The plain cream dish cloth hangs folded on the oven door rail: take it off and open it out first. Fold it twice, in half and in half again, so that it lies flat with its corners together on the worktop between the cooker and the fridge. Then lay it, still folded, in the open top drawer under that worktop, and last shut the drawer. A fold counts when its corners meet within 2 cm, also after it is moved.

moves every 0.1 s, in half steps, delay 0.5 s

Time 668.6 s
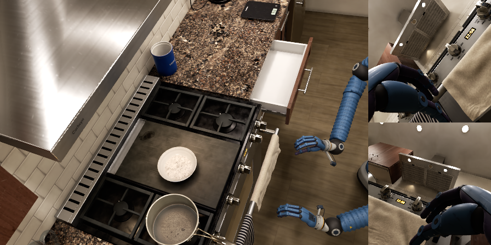C552 R586902485402510483489401504037t515516644i523567642m506568642r489568637e697885597 L551899401407530520528595488037t515485644i523433642m506432642r489432637e717866408

L502496504500502500500
R500498502 L500498502
R502496502
hold
L504496500
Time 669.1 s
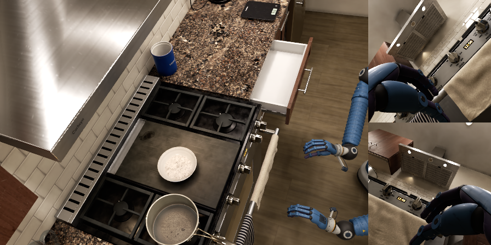C552 R596901478402518491482402508037t515516644i523567642m506568642r489569637e705890590 L561897400410534528531594487037t515485644i523432642m506432642r489432637e731873397

hold
R502496498 L502496500
hold
hold
hold
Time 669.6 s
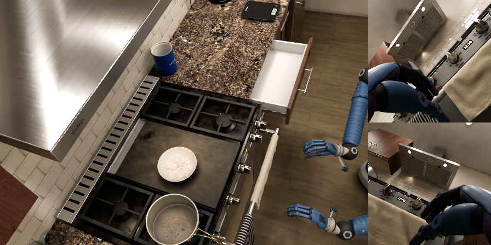C552 R596901478402518491482402508037t515516644i523567642m506568642r489569637e705890590 L561898400410534529531594486037t515485644i523432642m506432642r489432637e731872397

hold
hold
hold
hold
hold
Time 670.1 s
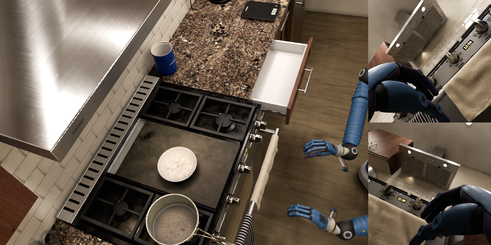C552 R596901478402518491482402508037t515516644i523567642m506568642r489569637e705891590 L561898400411534529531594486037t515485644i523432642m506432642r489432637e731872397

R480460499503502486500t500504500i500497500m500496500r500497500 L487466515497500488500t500496500i500503500m500503500r500504500
R458424498508506470500i500498499m500498499r500494500e488496501 L471434529495498474500t500497500i500501500m499500500r500505500
R452408498508506464500t500512501i499494499m500496499r500494500e480492493 L466416534492498470500t500489501i499505499m500503499r500505500
R452412498508506464500t500501500i500498500m500497500r500499500e475492481 L468424536492500470500t500498500i500502500m500502500r500501500
R448414499510506463500t500502500i500496501m500494501r500498500e464490470 L464428536494500470500t500497500i500505501m500506501r500503500
R444424501510506463500t500502499i501496501m500495500r500496500e454484466 L460436538494500470500t500498499i500506501m500508501r500505500
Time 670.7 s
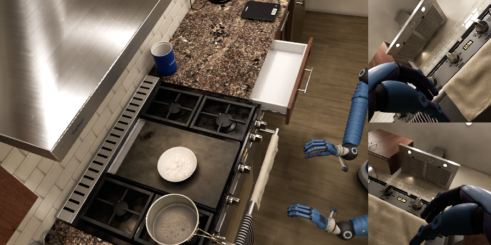C552 R596901478402518491482402508037t515516644i523567642m506568642r489569637e705891590 L561898400411534529531594486037t515485644i523432642m506432642r489432637e731872397

R436442507504506466500i500493501m500495500r500492500 L452450541493500474500i500509500m500510500
R429458512500504468500t500504500i500495500m500495500r500496500 L444460543493500478500t500496500i500506500m500505500r500505500
R423474514498504470500t500505500i500494500m500495500r500496500 L438474547493500478500t500495500i500505500m500505500r500505500
R421482514498506470500t500505500i500494500m500495500r500496500 L436478547493500480500t500495500i500505500m500505500r500505500
R429488514499504474500i500494500m500495500r500496500 L444484541493500482500i500506500m500506500r500505500
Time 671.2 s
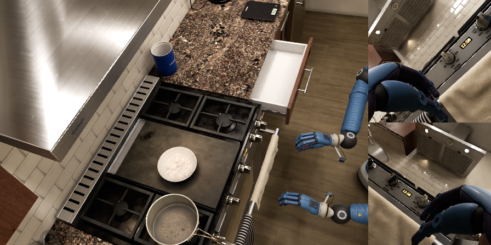C552 R583881478412548499452412502025t515522645i523562642m506562642r489563637e700889587 L553881409422557525554582482026t515478645i523437642m506437642r489438637e726857379

R443494513499502480500t500504500i500494500m500495500r500496500 L454492532495500486500t500496500i500506500m500506500r500505500
R464502510499502488500i500494500m500495500r500496500 L469498520498500492500i500505500m500505500r500505500
R482508507t500503499m500495499r500496500 L485506513t500497499r500505500
R490512504t500503499i500498499m500496500r500495500 L492512506t500497499
R492512502t500503499m500498500 L492512506t500497499
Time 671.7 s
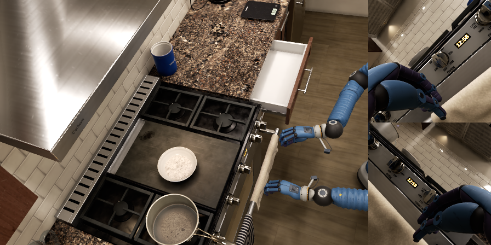C552 R564873480431572503428431504009t515529644i523553643m506554642r489555637e685882578 L537874421436574521570568478008t515471644i523448642m506448642r490446638e704825376

R494506502t500502500i499499499 L496508502t500498500i500501499
Rt500504500i499497499m500499499 Lt500492500i499505498m500503499
Lt500496500i499503499m500502499
L504494500i499503499
hold
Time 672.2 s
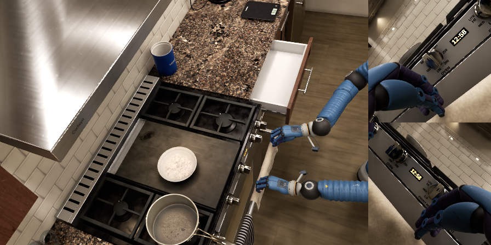C552 R555875483438579504421438505000t515533644i523545643m506546642r489549637e680879575 L530875425441578520575562476000t515467644i523454643m506455642r489453638e693816386

Lm500501499
hold
R504496498
hold
hold
hold
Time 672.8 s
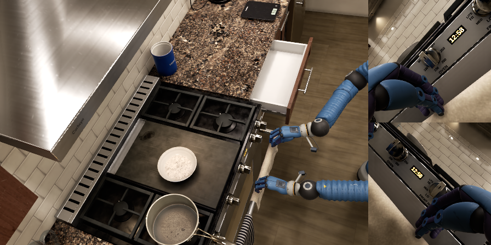C552 R553877483438579504422438505000t515535644i523545642m506545642r489546637e680879575 L528877426441578519575562476000t515465644i523455643m506455642r490454638e693817388

R500498500 L500498500
R498502500 L500502502
R496504502 L498504502
R498502502 L498502502m500502500r500504500
R500500500t501508499i499494498m500498499r500496500 Lt501487499i498508497m499505498
R500500500t501519497i497489495m499495497 Lt502476497i497513494m499507497
R498498500t502529495i495484492m499492496 L500500500t503471495i496514493m499508496
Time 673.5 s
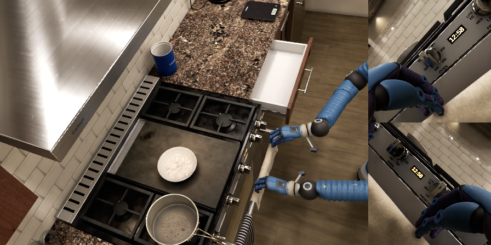C552 R553878483438579504422438505000t515535644i523545642m506545642r489546637e680879575 L528878426441578520575562476000t515465644i523455643m506455642r490454638e693818388

R496496502t503528495m499491496 L498498500i496514493
R494494502i497483492m500491496 L496496500m500509495
R494494504 L498496502t503474495i496515492
R496496504t505527495 L498496502m500510495
R496496502 L498496502
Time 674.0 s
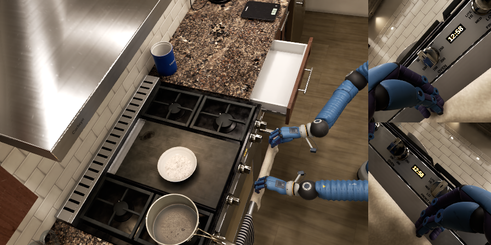C552 R553878483438579504422438505000t514537643i523544642m506545642r489543637e680879575 L528878427441578520575562476000t514463644i523456642m506456642r490458638e692818390

R494496502 L498496504i496515492
R494498502 L498496504t504474494
hold
R502496500 Li498516492
R502492500 L504492498
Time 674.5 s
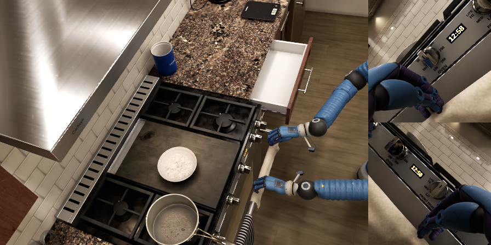C552 R551878484438579504422438505000t511537643i515545643m505545642r489542637e679878575 L527878427441578519575562476000t513460644i522456642m505455643r490458638e691818391

R502488500 L504488498
R502482498 L504484498
R502482498 L506482500
R502486500
hold
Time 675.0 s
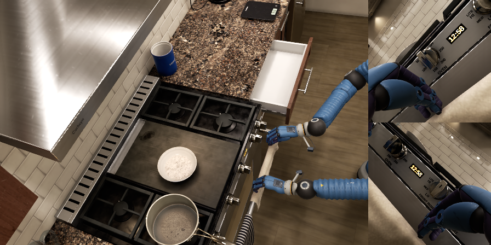C552 R550878485438579504422438505000t511537643i516545643m506545642r489542637e678878576 L526878428441578520575562476000t512462643i517455643m505455643r490458638e690818392

Rt505524496i504488493m500494497r500504500 Lt504482497i504510494m500504496r500496500
Rt504515498i505493496m500496498 Lt504490499i505506497m500502498
Rt503505499i505498498m499499499 Lt503498500i505502499m500500499
Rt501497499i502501500m499500500 Lt501503499i502500500m500500501
Li501500500
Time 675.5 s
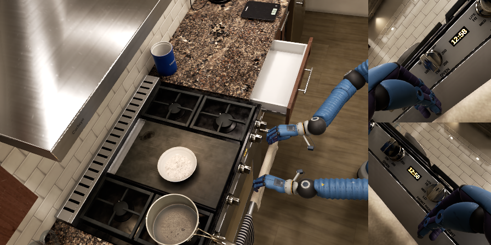C552 R550875485438579504422438505000t511537643i516545643m506545642r489542637e678877576 L526875427441578520575562476000t512462643i516454643m505456643r490458638e691816390

Lt500503499
Li500501500
hold
Rt500498500
Li499501499
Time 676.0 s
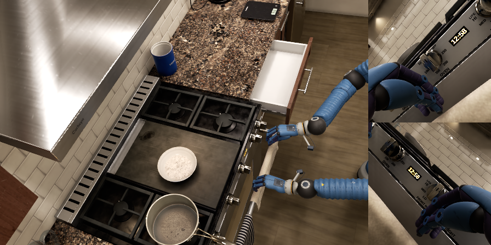C552 R550875485438579504422438505000t515538643i524547643m505547643r489546637e678877576 L526876427441578519575562476000t515461643i524453644m505453643r490454638e691816390

Ri499498499
Rt500501499m501499499
Rt501501499i499498499 Lm500501499
Rm501499499
Rt500499500 Lt499503499
Rm500498500 Lt499502500
hold
Rt500501499 Li499502499
Lt500500499i499502499
Lt500499499i499503499m501501499
Rt500499500
Lt500501500i500502500
Lt500502500
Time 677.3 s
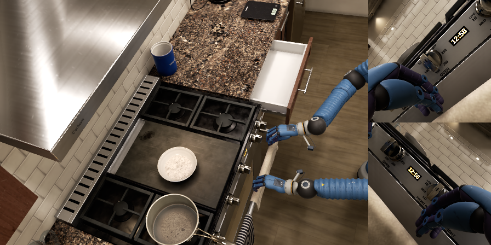C552 R550875485438579504422438505000t515538643i524547643m506546643r489546637e678877576 L526876427441578519575562476000t514462643i523453643m505454643r490454638e691816390

Rt500501499m500498499 Li499502499
Lt500500499
Li499502499
hold
Rt500499500m500499499
hold
Rt500500499 Li500502499
Rt501502499m500498499
Lt499502499m500501500
Rt500500499m500498499 Li499502499
hold
Rt500499499
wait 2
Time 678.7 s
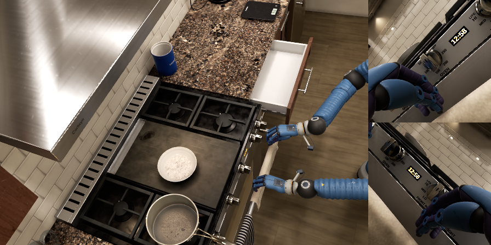C552 R550875485438579504422438505000t515538643i524547643m506546643r489546637e678877576 L526876427441578519575562476000t515461643i523453643m506453643r490454638e691816390

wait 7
R506502498 L500498500
R508506496 L498504502
R506510498 L498506504
R502508500i499498499 L500506502
R502504500
Rt500505499i498491498m500495498r500496500 Lt500495499i498509498m499507499r500504500
R504496498t501516497i497486495m500492497 L506496498t501485498i497514495m499510497
R504496498t502526494i495481491m499490495 Lt502474494i495518491m499512494
R506496498t502527494m499489495 L506496498t503473494i495517491m500511494
Rt502527494i493486493m499488495 L506496498t503473494
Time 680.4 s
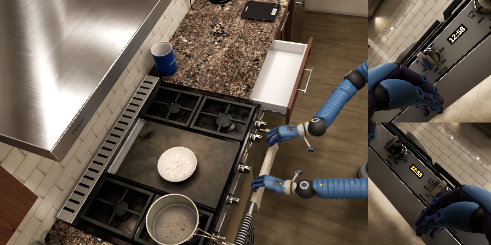C552 R551878484438579504422438505000t515538643i524547643m506546643r489546637e679878576 L525878428441578520575562476000t515461643i524453643m506453643r490454638e690817393

Rt502525495 Lt503475494
L504494500t503478495i494509495
R504492498i496486493m499486493 L504490500
R504486498t502493500i502504500m499498497r500504500 L506486500t500508501i499494501m502499499r500496500
R506484498i502504501m499498498 L506484498t501509501i501495502m501499500
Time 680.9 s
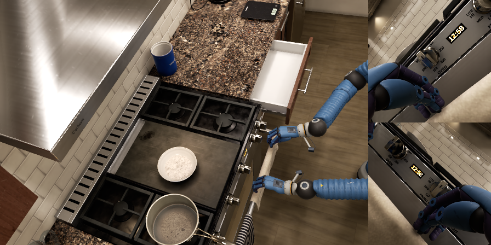C552 R551878484438579504422438505000t515543642i525539641m506546643r489542637e679878575 L526878427441578519575562476000t514457642i524458642m504456643r490458638e690818392

R506484500t502493499i502504501 L506484500
R504488500t501494499i502503501m499498499 Lt500509500i501498502m499500500
Ri502503501m499499499 Li501498502m499500500
Rt500493499 L502496498t499509500i502497502
Ri501502502m500499500 Lm499499501
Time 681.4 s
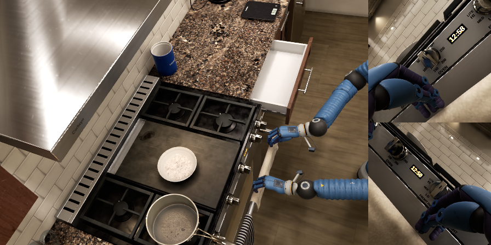C552 R551877484438579504422438505000t513544643i522542642m506548645r489542637e679878575 L526877427441578519575562476000t514453642i523460641m504455643r490458638e691817391

Lt499509499
Rt499492499i501502501
Lt500509499
Li501498501
hold
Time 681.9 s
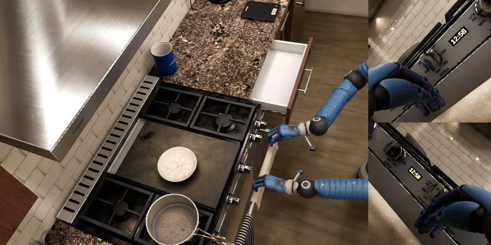C552 R552875484438579504422438505000t514544642i525544643m504549644r489546637e678878575 L526876427441578519575562476000t514454642i524457643m504454643r490454638e691816390

Ri501502502
Lt499510499i501499501
Ri501502501 Lm499499501
Rm500499500 Li501499501
hold
hold
hold
hold
Lm501500500
Ri500500499 Li499500500
hold
Ri499500500
hold
Ri499499500
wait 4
R498494498t498492499i500500499m499499500 L500492500i500499500m499499500r500499500
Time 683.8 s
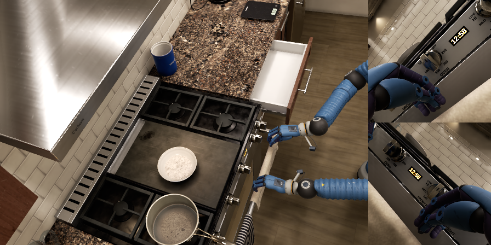C552 R552875484438579504422438505000t515543642i526547644m504549645r489546637e678878575 L526876427441578519575562476000t515453641i526454645m503453645r489454638e691816390

R496490500t498493498i501499499m499498499r500499500 L498488502t499509499i501501500m500501500r500501500
R496488500t498491499i500501500m499500500r500502500 L496488502t499512499i500499499m499499500r500498500
R496488500t499493498i500498500m501498499r500499500 L496488502t499509499i500502499m500501500r500501500
R494488500t498490499i499501500m501501500r500502500 L496488502t498512499i500497500m500498500r500498500
R494490500t498486499i500505500m500505500r500505500 L496488502t498515500i500495501m500494501r500495500
R496498500t498482500i499509500m499508500r500509500 L498496502t498519501i499491501m500491501r500495500
R500506500t498480500i500511501m500509500r500510500 L502504500t499522500i500491500m500491500r500490501
Rt499481500i500510499m501510499r500511500 L504504500t499519500i499488500m500491500r500487501
Ri499506499m502506499 Li499493498m500492499r500494499
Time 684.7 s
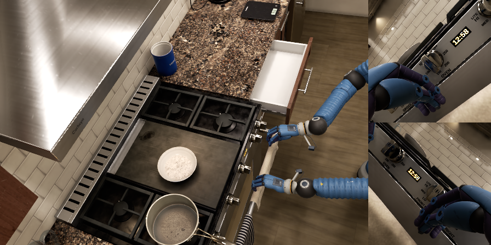C552 R551874484438579504422438505000t514543642i526547644m503549645r489546637e677877575 L525875427441578519575562476000t515453641i527454644m503453644r489454637e690815391

Rt500491500i498503499 Lt500511499i498496498r500495499
Rt501495499m501500499 Lt500508500m501499499
Li499500500m502500499
Rt501498499i499500499 L502496498i499500500m502501499
R502498498t500497500 Lt500502500
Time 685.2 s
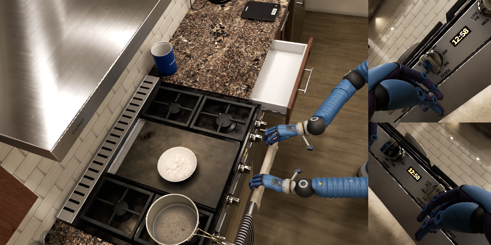C552 R549875484438579504422438505015t513529644i526559644m504559644r489558637e677877575 L524875428441578519575562476011t515468644i526442645m503442645r489443638e689815393

R502502500m501499499 L504502500
R502506500t500497500 L504504500i499500499m501501499
hold
L502502500t501502500
R502500498 L504502498t501503500
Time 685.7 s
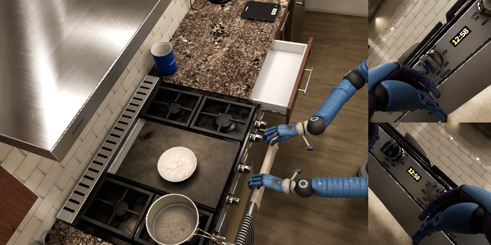C552 R549875484438579504422438505022t515525644i524562643m505562643r489562637e677877575 L524875428441578519575562476025t514478644i524438643m505438643r489438637e689815393

R504500498t500497500 L506502498
R506502496 L506502498t501505500
L506502498
Rt501495500 Lt500507500
hold
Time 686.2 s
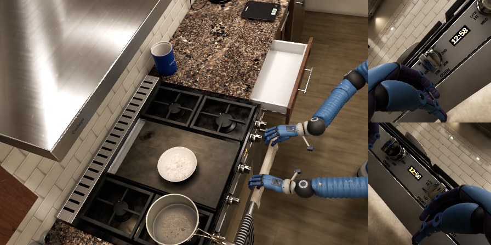C552 R549876484438579504422438505023t515523644i523562642m506561642r489562637e677877575 L524876428441578519575562476023t514476644i523439642m506439642r489438637e689816394

Rt501494500 Lt500508499
L504502500t500509499
Rt500494499
Rt500494499 Lt500509499
Rt500493499
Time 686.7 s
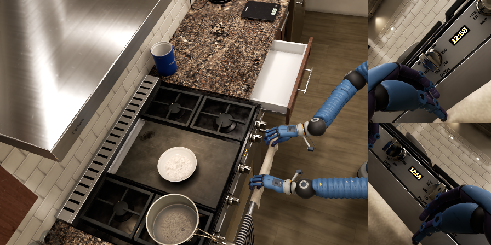C552 R550876484438579504422438505022t515524645i523562642m506561642r489562637e678877575 L525876428441578519574562476021t515475645i523439642m506439642r489438637e689816393

Lt499508499
hold
hold
hold
hold
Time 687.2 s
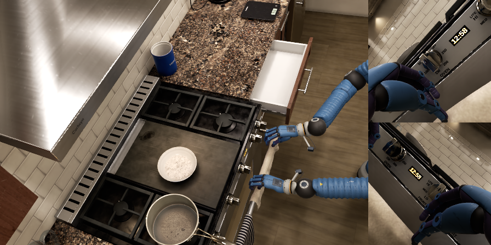C552 R550876484438579504422438505023t515523644i523562642m506561642r489562637e678877575 L525876428441578519575562476025t515478644i523439642m506439642r489438637e689816393

R502502500t499493499 Lt500504499
R504502500
R506504498 L502502500
Lt500503499
R502502500
R502500500 L504500500
R508492498 L508492498t499503499
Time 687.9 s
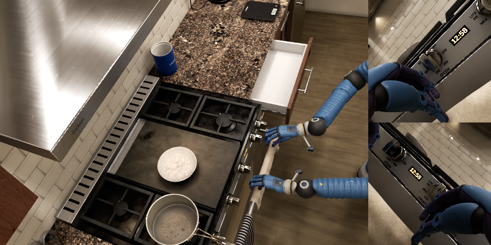C552 R550876484438579504422438505024t515522644i523562642m506561642r489562637e678877575 L525876427441578519575562476027t515480644i523439642m506439642r489438637e689816393

R514482495t499497499 L512482495
R518472493t499500500 L516472495t500502499
R520472493t500502500 L520470495t500499500
R514480495t500503500 L514478495
R506492498
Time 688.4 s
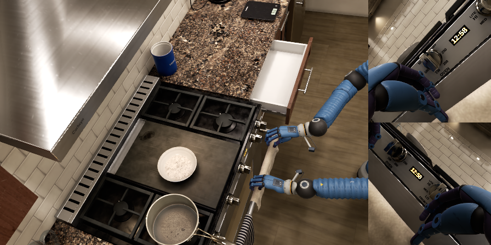C552 R551876483438579504421438505027t515519644i523562642m506561642r489562637e678878575 L526876427441579519575562476026t515479644i523439642m506439642r489438637e690816392

hold
hold
hold
L504496498
hold
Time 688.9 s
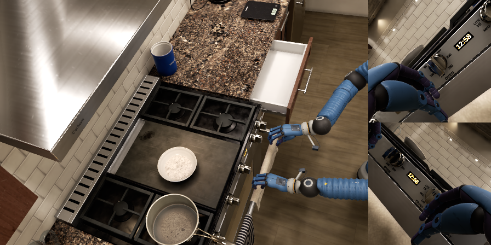C552 R554872482438579504422438505026t515520644i523562642m506561642r489562637e678878575 L528871426441578519574562476025t515479644i523439642m506439642r489438637e692812385

L504496498
R502496500
hold
hold
R530468504501496510500t500498500i500502500m500502500r500502500
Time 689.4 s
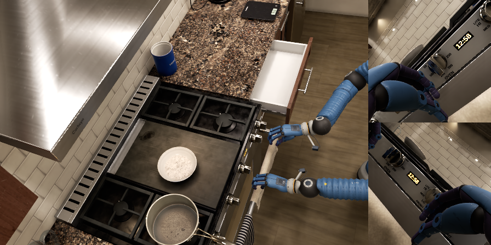C552 R554872482438579504422438505025t515521644i523562642m506561642r489562637e678878574 L528871426441578519575562476025t515479644i523439642m506439642r489438637e692812385

R559440509501492520500
R569432512501492522500t500496500i500503500m500504500r500503500
R567432511501492522500t500498500i500501500m500502500r500501500 L504494500
R567434511501492522500t500496500i500504500m500504500r500504500
R563438509501492520500
R540460506501494514500
L504496498
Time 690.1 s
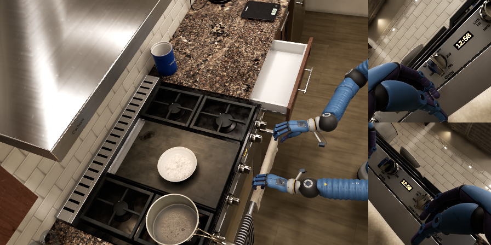C552 R562864483431573502428431502028t515520644i523563642m506563642r489564637e681879579 L528871426441578520575562476025t515479644i523439642m506439642r489438637e692812385

R502496498
hold
hold
hold
hold
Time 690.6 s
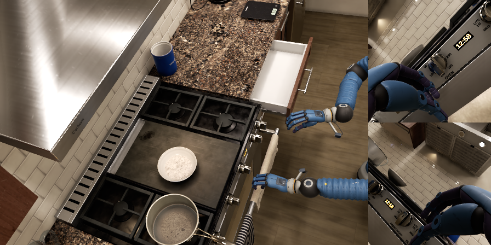C552 R575849485420560497440420497037t514515644i523568642m506567642r489568637e686880590 L528871426441578519575562476025t515479644i523439642m506439642r489438637e692812385

R502494500498500500500
R500490500496500502500
R500484498494498506500e494496502
R498480498492498508500e490492509
R496474500490496509500e490492509
R494470500487496511500e491492510
R496464498485494513500e491490512
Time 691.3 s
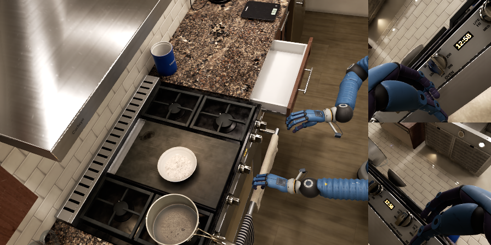C552 R575849485420560497440420498037t514515644i523568642m506567642r489568637e686880590 L528871426441578519575562476025t515479644i523439642m506439642r489438637e692812385

R496460496483492515500e489488515
R496456496483490515500e487486517
R498454496481488517500e487484519
R500450496479486517500e487482521
R502448494479484517500e487480523
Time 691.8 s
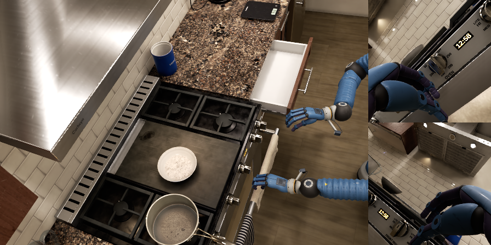C552 R573844485416554490445416504037t514515644i523568642m506567642r489568637e684878593 L528871426441578519575562476025t515479644i523439642m506439642r489438637e692812384

R506446494477480519500e485480525
R510444491477478519500e485478527
R512446491479474517500e485476529
R516442491479472515500e485474529
R520448491479468513500e486474531
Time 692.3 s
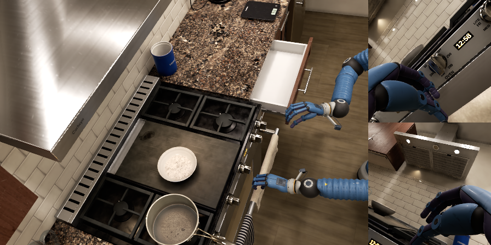C552 R571832483412538473457411514037t514515644i523568642m506567642r489568637e681874598 L528871426441578519575562476025t515479644i523439642m506439642r489438637e692812384

R525450489481466511500e486472533
R527454489482464509500e486470533
R531456488486460507500e486468535
R534462490488458505500e488468535
R536468492490458501500e488466537
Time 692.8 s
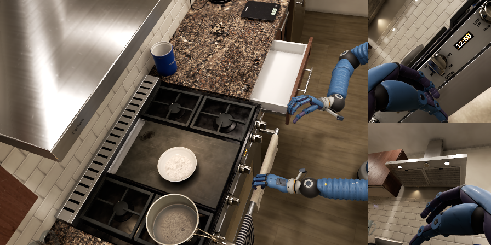C552 R573817480416517449467409525037t514515644i523568642m506567642r489568637e678868607 L528871426441578519575562476025t515479644i523439642m506439642r489438637e693812385

R538474492494458498500e488464537
R542478492500458494500e490462535
R542482494503458490500e492462536
R542488496507458486500e492460536
R542498498513460483500
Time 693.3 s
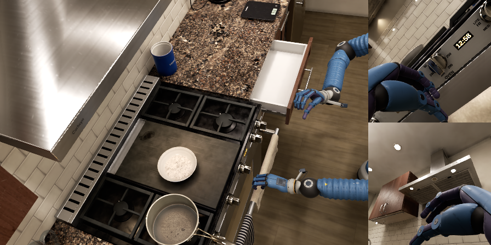C552 R582805476438501421464410527037t514515644i523568642m506567642r489568637e674859617 L528871426441578519575562476025t515479644i523439642m506439642r489438637e693813384

R540500502517464479500
R538506506521468477500e494456536
R535510512523474475500e496456536
R527514517527480471500e494452536
R521514519528486469500e492444536
